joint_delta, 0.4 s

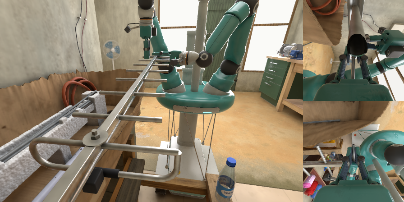R joints -9 -14 114 -20 87 99, 285 -277 1061, -6 -1 -100, -100 -4 6, 6. L joints -38 35 126 107 65 -63, 284 -233 1054, -22 -97 2, 6 0 100, 18. Torso joints 462. Camera 1027 -123 1117, -91 -16 -37, -17 98 -1

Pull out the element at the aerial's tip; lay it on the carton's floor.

R537496491496500461494 L500499498497498496483
